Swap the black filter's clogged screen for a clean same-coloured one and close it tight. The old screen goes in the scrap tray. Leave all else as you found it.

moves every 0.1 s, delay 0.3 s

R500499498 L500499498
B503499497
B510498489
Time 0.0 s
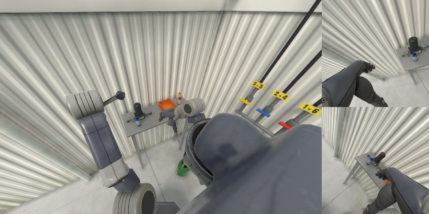C543 R509623344500600500430500571096t515488623i521606624m504606625r487607622l472604602e551632286 L435597322500600500570500429096t515512623i521394624m504394625r487393622l472396602e483599256

R500500500 B520495478
B530493466
B538490457
B545488449
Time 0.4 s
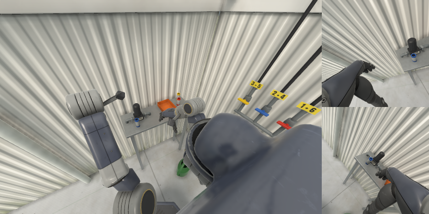C542 R509623345500600500430500571096t515488623i521606624m504606625r487607622l472604602e550632287 L434596323500600500570500429096t515512623i521394624m504394625r487393622l472396602e482599257

L499501501 B550486443
B554485439
B555484437
B555484436
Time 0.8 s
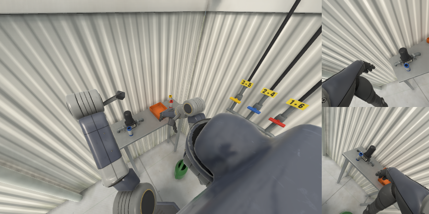C543 R510623345500600500430500571096t515488623i521606624m504606625r487607622l472604602e551632285 L435597322500600500570500429096t515512623i521394624m504394625r487393622l472396602e484599254

B554485438
B551486442
B545487448
B539489456
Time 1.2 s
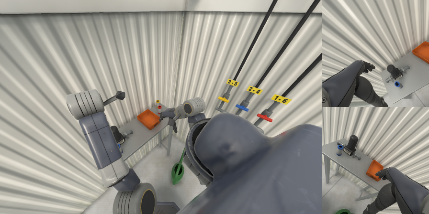C543 R510624344500600500430500571096t515488623i521606624m504606625r487607622l472604602e552632284 L435597322500600499570500429096t515512623i521394624m504394625r487393622l472396602e484599253

B531492465
B522495475
B512498486
hold
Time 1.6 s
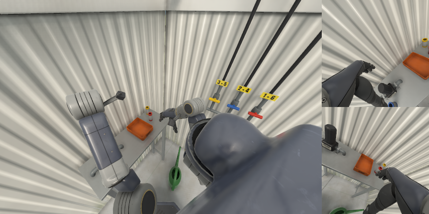C543 R510624344500600499430500571096t515488623i521606624m504606625r487607622l472604602e552632284 L435597322500600499570499429096t515512623i521394624m504394625r487393622l472396602e484599253

hold
hold
hold
hold
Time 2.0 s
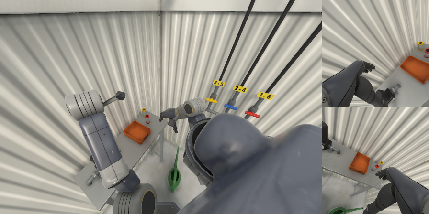C543 R510623343500600500430500571096t515488623i521606624m504606625r487607622l472604602e551632285 L435597321500600499570500429096t515512623i521394624m504394625r487393622l472396602e483599256

hold
hold
hold
hold
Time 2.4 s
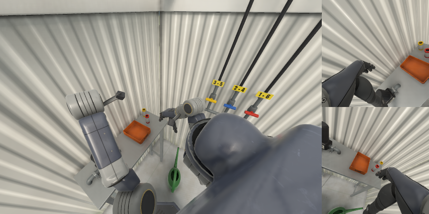C543 R509624344500600500430500571096t515488623i521606624m504606625r487607622l472604602e551632286 L434597322500600499570500429096t515512623i521394624m504394625r487393622l472396602e482599256

hold
L498502497500505500500t500493501i500507501m500508500r500508500l500505503
L495506496501510500500t500489501i500512501m500512500r500512500l500509505
L492510493501516500500t500492501i500507501m500512500r500512500
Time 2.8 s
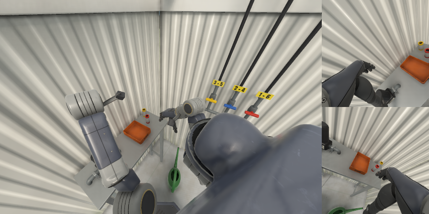C543 R509623344500600500430500571096t515488623i521606624m504606625r487607622l472604602e551632286 L435597322500600500570500429096t515512623i521394624m504394625r487393622l472396602e483599257

L491512491500521500500t500494500i500505500m500505500r500505500l500504502
L489516489500526500500t500495501i500502500r500502500l501502501
L488518488500530500500t500484501i500509501m500503500
L486519488500531500500t500496500i500501500m500502500
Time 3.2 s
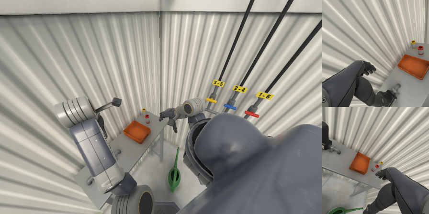C543 R509623344500600500430500571096t515488623i521606624m504606625r487607622l472604602e551632286 L432600320500600500556500417083t515502624i521404626m504406625r488405622l472404607e481602255

L486519488500532500500t500488500i500505501m500504500e481506502
L487519488500532500500t500508499i500497499m500499500e480503504
L487519488500532500500
L487519487500532500500
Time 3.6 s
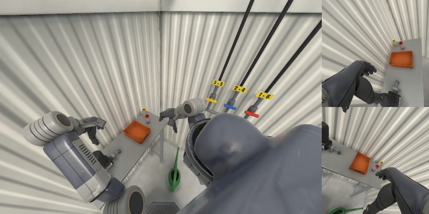C543 R509623344500600500430500571096t515488623i521606624m504606625r487607622l472604602e551632286 L427608316500600500515500401069t515493625i521409626m504408625r488406622l473405607e474607255

L486519487500532500500
L487519488500532500500
L486518489501529500500e486487511
L488514491501522500500e509463525
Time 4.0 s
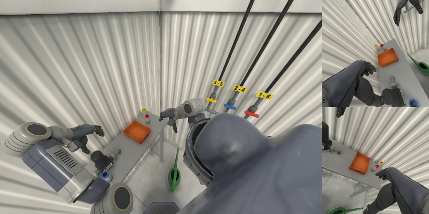C543 R510623344500600500430500571096t515488623i521606624m504606625r487607622l472604602e551632286 L421617311500600500467500406077t515499624i521407625m504407625r488406622l473405607e464608256

L495509494500517500500e514458525
L499507494499515500500e506468517
L496506494499512501500e500476512
L495505495500509501500e498481509
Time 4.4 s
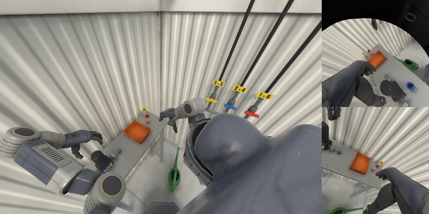C543 R510623344500600500430500571096t515488623i521606624m504606625r487607622l472604602e552632286 L416624308501600501434501425078t515500624i521407625m504407625r488406622l473405607e460602261

L497503497500505500500e498490504
L499501498500502500500
hold
hold
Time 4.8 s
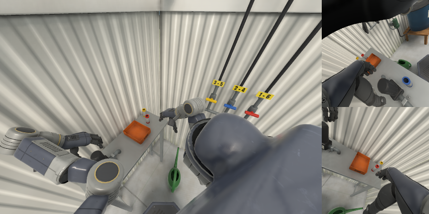C543 R510623344500600500430500571096t515488623i521606624m504606625r487607622l472604602e551632286 L415627306500600500422500437078t515500624i521407625m504407625r488406622l473405607e460591267

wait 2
L500499498
L500499497
L500499497
hold
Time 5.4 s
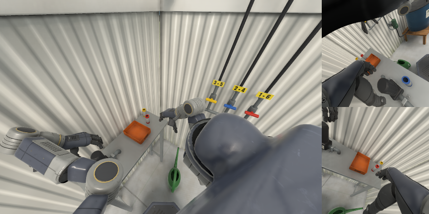C543 R510624344500600500430500571096t515488623i521606624m504606625r487607622l472604602e551632285 L415627306500600500422500438078t515500624i521407625m504407625r488406622l473405607e460590267

hold
L500506500t500495500i500506500m500505500r500505500l500504502
L500514502
L499521503t500495500i500506500m500505500r500505500e499506498
L499525504t500495500m500501500r500504500l500503501e499507497
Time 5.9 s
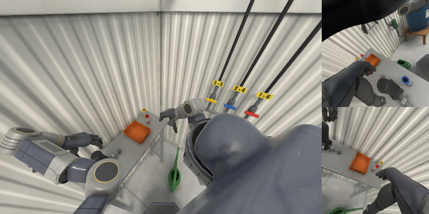C543 R510624344500600500430500571096t515488623i521606624m504606625r487607622l472604602e551632285 L415627306500600500422500438078t515500624i521407625m504407625r488406622l473405607e460590267

L500527502t501483499i500509500m500505499e499509496
L500526499t500495500i500503500m500502500
L500520498t500502500i500499500
L500514499t499508500i500495500
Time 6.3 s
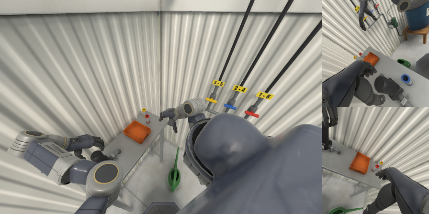C543 R510623344500600500430500571096t515488623i521606624m504606625r487607622l472604602e551632286 L414635308500600500422500437067t515494624i521413625m504412625r488412622l473410609e460593266

L500506499
Lt500502500i500499500
hold
hold
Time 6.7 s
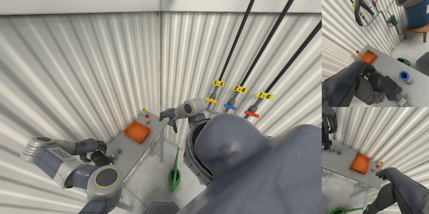C543 R510623344500600500430500571096t515488623i521606624m504606625r487607622l472604602e551632286 L415645308500600500422500438062t515491624i521415625m504414625r488413622l473411609e460597264

L500501498t500491500i500509500m500508500r500508500l500508500
L500502499t500487500i500512500m500512500r500512500l500511500
L500501499t500488500i500512500m500512500r500512500l500511500
Lt500494500i500499500m500505500r500512500l500510500
L499500498500498500500t501484498i500508499m500503499r500502500l500502500
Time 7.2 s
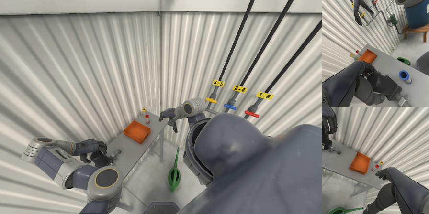C543 R510623344500600500430500571096t515488623i521606624m504606625r487607622l472604602e551632286 L414646308500600500422500438057t515489624i521418625m504418625r488417622l473416610e460597264

L499500498500495500500t503466491i499518497m500508497
L500500498500491500500t504454483i499527494m500513496
L501499499501487500500
L501499499501480500500t507455483i499530493m501517496r500503500l500503500e518498498
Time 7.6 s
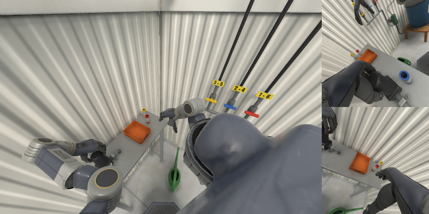C543 R510623344500600500430500571096t515488623i521606624m504606625r487607622l472604602e551632286 L414646308500600500423500436049t515484625i521420625m504421626r488428622l473426610e460597264

L501499500500472500500r500503500
L500499501500458501500t512456482m501518495e538496493
L500499501500446501500t514455482m500518495
L500499500500441500500e555491482
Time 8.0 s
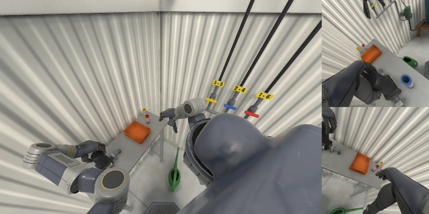C543 R510623344500600500430500571096t515488623i521606624m504606625r487607622l472604602e551632286 L415646308501600500441501419046t508481624i524421626m504420626r488427622l473425609e465597264

L500499500500441500500t513454482
L500499500500447501500e545479484
L500499500500453501500i496529492m501515496e535468492
L501500500500458500500
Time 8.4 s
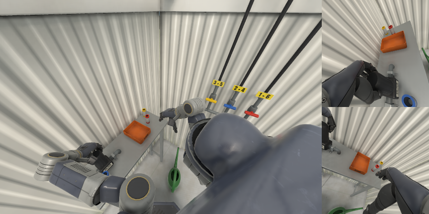C543 R510624344500600500430500571096t515488623i521606624m504606625r487607622l472604602e551632286 L414646308501600500514500401046t513482624i524421626m504422625r488429622l473427609e484595259

L501500500501463500500e516474497
L501499501501466501500t504454481
L500500501500467501500
L500500501500466500500
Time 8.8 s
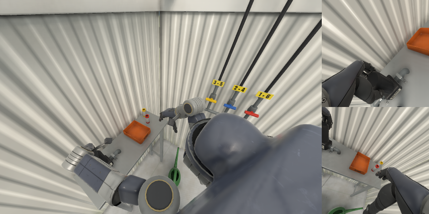C543 R509623344500600500430500571096t515488623i521606624m504606625r487607622l472604602e551632286 L414646308501600500574499432046t518483625i521420626m503423625r488429622l473427609e498584254

L499499501500463500500e493519499
L498499501500461501500e485528501
L499499501500457501500t504454481
L499500500500450500500
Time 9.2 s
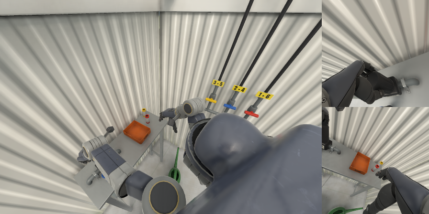C543 R509623344500600500430500571096t515488623i521606624m504606625r487607622l472604602e551632286 L414646308501600500597499476046t518483624i521420625m503423625r488429622l473427609e501581254

L498500500500448500500
L497499499500452500500e457487528
L497499499500464501500
L497499498500482501500t505454482
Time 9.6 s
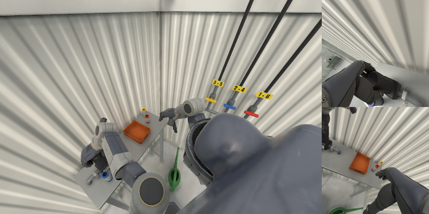C543 R509623344500600500430500571096t515488623i521606624m504606625r487607622l472604602e551632286 L415646308501600500590499543046t516483624i521420625m503423625r488429622l473427609e492588258

L498499498500495500500
hold
hold
L498498498t503473493i499517497m501508498
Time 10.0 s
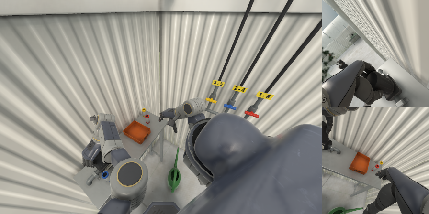C543 R509624344500600500430500571096t515488623i521606624m504606625r487607622l472604602e551632285 L415646308500600500565500576046t515483624i521421625m503423625r488429622l473427609e479584265

Lt500497500i500502500m500501500
L499498498t500501500i500499500m500499500r500498500l500498500
L499498498500503500500t500502500i500497500m500497500r500497500l500497500
L499498499500518500500t500502500i500496500m500496500r500495500l500495500
L500499499500536500500t501507499i500493500m500493500r500490500l501493500e533510481
L502499498500548500500t501509499i500493500m501492500r500488500l500488500
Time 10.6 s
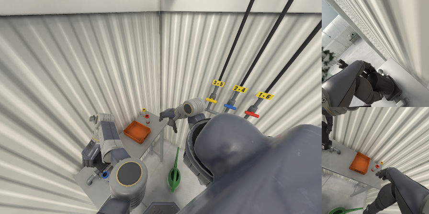C543 R509624344500600500430500571096t515488623i521606624m504606625r487607622l472604602e551632285 L415645308500600500566500575051t514486625i521419626m502422626r488428622l473426609e479584265

L501499497500553500500i500497500m501496500e539508472
L500499498500550501500t500502501i500502500
L500499499500543501500t500498501m501501500
L499500499500539500500e512493493
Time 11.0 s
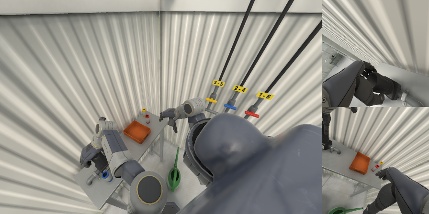C543 R510623344500600500430500571096t515488623i521606624m504606625r487607622l472604602e551632286 L415645308501600500596499529065t515493624i521412626m503414626r488417622l473415610e491587258

L500500498500538500500t500497500e507495496
L500499498500537501500
L500499498500536501500
L500500498500538500500
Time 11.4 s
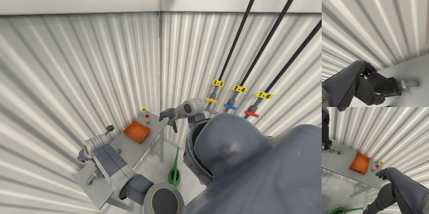C543 R509623344500600500430500571096t515488623i521606624m504606625r487607622l472604602e551632286 L415645308501600500594499466064t515493625i521415626m504414626r488414622l472412609e500587251

L500500499500541500500
L500499500501544500500
L500499500501550500500e461520515
L500500499500556500500
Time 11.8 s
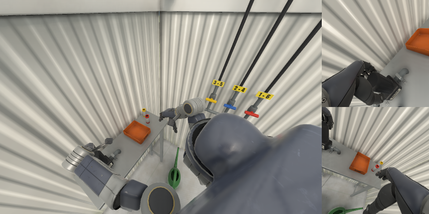C543 R509623344500600500430500571096t515488623i521606624m504606625r487607622l472604602e551632286 L414645308500600499561499421062t515492624i521415626m504414626r488414622l472412609e498589252

L501500499500560499500e444510520
L501500498500560499500
L500500497500554499500e449501513
L500500497499546499500
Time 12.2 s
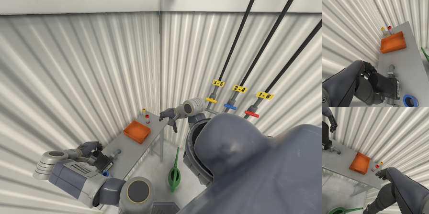C543 R509623344500600500430500571096t515488623i521606624m504606625r487607622l472604602e551632286 L414645308499600500489500401062t515492624i521415626m504414626r488414622l472412609e483598257

L501499498500529499500
L501500497500511500500
L501500498500502500500
L500499498
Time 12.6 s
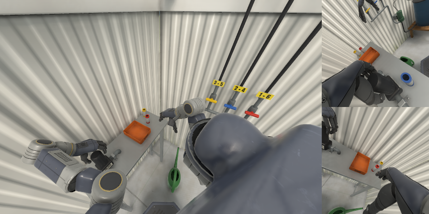C543 R510623344500600500430500571096t515488623i521606624m504606625r487607622l472604602e551632286 L415645308500600500425500434062t515492624i521415626m504414626r488414622l472412609e462599263

Lt500498500i500502500m500503500r500502500l500501500
Lt500489500i500510500m500511500r500511500l500510500
L500501499t500488500i500511500m500512500r500512500l500511500
Lt500489500i500511500m500511500r500511500l500510499
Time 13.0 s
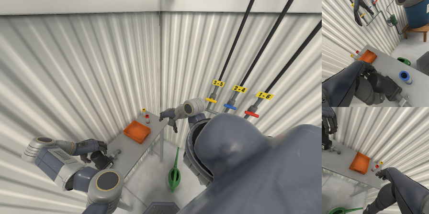C543 R510623344500600500430500571096t515488623i521606624m504606625r487607622l472604602e551632286 L415645308500600500422500438062t515492624i521415626m504414626r488414622l472412609e459599263

L500501498500499500500t500492499i500503499m500500499r500501500l500501499
L500501498500485500500t501479496i500508498m500502498
L500501499500467500500t502468492i499514497m500505497e529500496
L501500499500452500500t503470493m500507498r500499500
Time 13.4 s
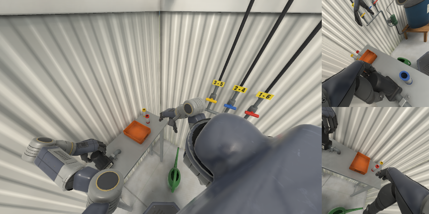C543 R510623344500600500430500571096t515488623i521606624m504606625r487607622l472604602e551632286 L415645308500600500422500437050t515487625i521422626m504423626r488426622l473424609e459599263

L501499500500444500500t503469492i499519497m500511498r500504500l500503500e552497487
L501499500500441500500e556492483
L500499500500440500500r500503500
L500499500501445500500t503469492e547484482
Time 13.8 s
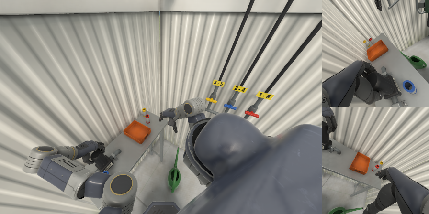C543 R510623344500600500430500571096t515488623i521606624m504606625r487607622l472604602e551632286 L415645308500600500465500406048t515484624i521420625m504421625r488424622l472422609e470600261

L499499499501452501500e538472490
L499500499500456501500
L500500499500460500500
L500500499500463500500
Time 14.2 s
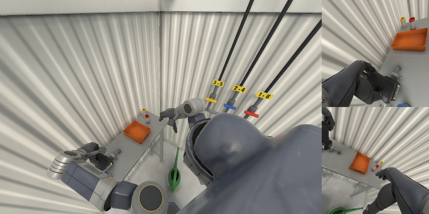C543 R509623344500600500430500571096t515488623i521606624m504606625r487607622l472604602e551632286 L414645308501600500545500411048t515484624i521421625m504421625r488427622l472425609e492595254

L500500499500465500500
L500500499500464500500
L500500499500462500500
L499499499500461501500
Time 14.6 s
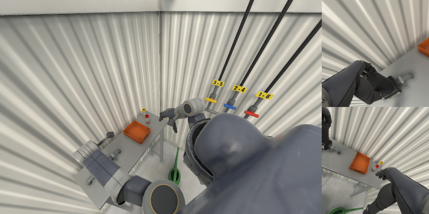C543 R509623344500600500430500571096t515488623i521606624m504606625r487607622l472604602e551632286 L415645308501600500587499451048t515484624i521421625m504421625r488427622l472425609e501584252

L499500499500457500500e476517511
L499500499500448499500
L499500498500446500500
L499500498500451500500
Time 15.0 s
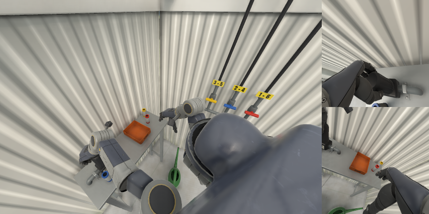C543 R509623344500600500430500571096t515488623i521606624m504606625r487607622l472604602e551632286 L415645308500600500600500505048t514484624i521421625m504421625r488427622l472425609e499587253

L499500497500465499500
L499500497500483499500
Lt505469492
L500500497
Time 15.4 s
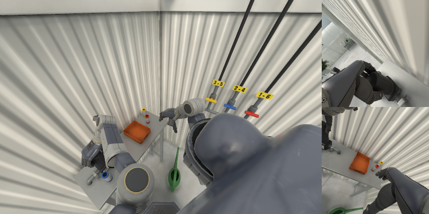C543 R509624344500600500430500571096t515488623i521606624m504606625r487607622l472604602e551632286 L414645308499600500571500571048t514484624i521421625m504421625r488427622l472425609e483587262

hold
L499499498t501484497i499509499m500505499
Lt499500500i500501500m500499500
L500499498t499501500i500499500m500498500r500498500l500498500
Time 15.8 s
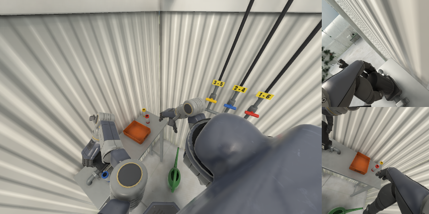C543 R509623344500600500430500571096t515488623i521606624m504606625r487607622l472604602e551632286 L415645308499600500565500576048t516484624i521421625m504421625r488427622l472425609e478585265

Lt499502500i500497500m500497500r500497500l500497500
L500499499500510500500t500502500i500496500m500496500r500495500l500495500e510499496
L500499499500528500500t500508500i500493500m500493500r500489500l500489500
L502500498500543499500i500496500m500496500r500489500l501492501
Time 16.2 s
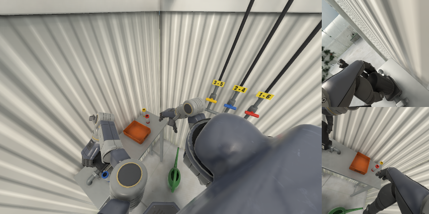C543 R509623344500600500430500571096t515488623i521606624m504606625r487607622l472604602e551632286 L415645308500600500565500576052t515487625i521420625m504420625r488427622l472424609e478585265

L502499498501552500500t500504500i500499500r500492500l501496500e540514471
L500499498501553500500t500499500l500498500
L499499498500549501500
L499500499500544501500e514507484
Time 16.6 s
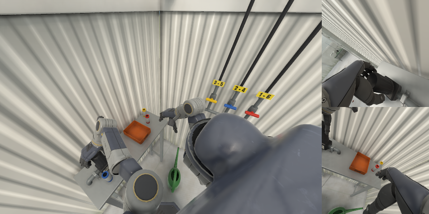C543 R510623344500600500430500571096t515488623i521606624m504606625r487607622l472604602e551632286 L415645308501600500592499539065t515494625i521414625m504414625r487415622l473413609e488588259

L499500499500543501500e503521484
L499499498500543501500e490537483
L501499499500544500500e483535489
L501499499500546500500
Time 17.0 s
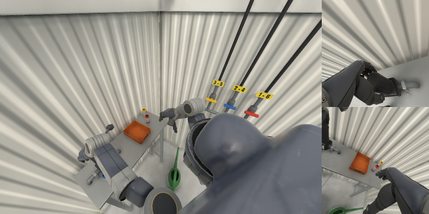C543 R509623344500600500430500571096t515488623i521606624m504606625r487607622l472604602e551632286 L415645308501600500595499469063t515492625i521415625m504414625r487414622l472412609e499592250

L501500499500548500500
L501500499500551499500
L501500499500555499500e455508520
L501501499500559499500
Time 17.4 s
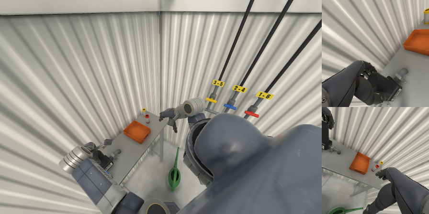C543 R509623344500600500430500571096t515488623i521606624m504606625r487607622l472604602e551632286 L414644308499600500555500417062t515492625i521415625m504414625r488414622l472412609e493605246

L501501498500560499500e448492526
L500500497500557499500
L500498498500550499500
L500500497499536499500e468492510
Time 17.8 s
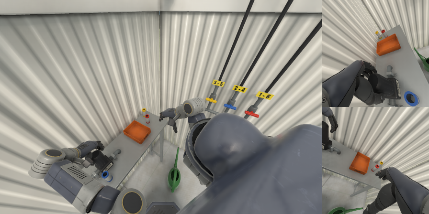C543 R509623344500600500430500571096t515488623i521606624m504606625r487607622l472604602e551632286 L415645308499600500476500403062t515492625i521415625m504414625r488414622l472412609e475610252

L500500497500517499500
L501499498500505499500
L501499498
hold
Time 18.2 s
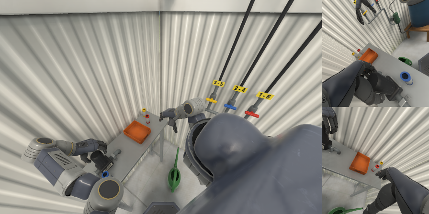C543 R510623344500600500430500571096t515488623i521606624m504606625r487607622l472604602e551632286 L415645308500600500423500436062t515492625i521415625m504414625r488414622l472412609e458606259

Lt500493500i500507500m500508500r500507500l500508500
L500501499t500489500i500512500m500512500r500512500l500512500
Lt500489500i500512500m500512500r500512500l500511500
Lt500499500i500499500m500499500r500504500l500503500
